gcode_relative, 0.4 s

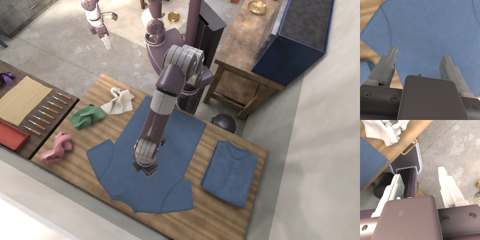R 330 -240 1178, -1 0 -100, 1 -100 0, 61. L 460 458 1159, 22 8 -97, 14 -99 -5, 73. Base. Camera 407 563 1884, -25 -27 -93, -85 53 7

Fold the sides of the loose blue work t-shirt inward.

T1 G91 G1 X-12.0 Y35.3 Z-43.4 A-0.4 B1.6 C4.7 S47.1
T2 G91 G1 X36.6 Y-43.6 Z-40.3 A-0.1 B-2.9 C-1.4 S45.3
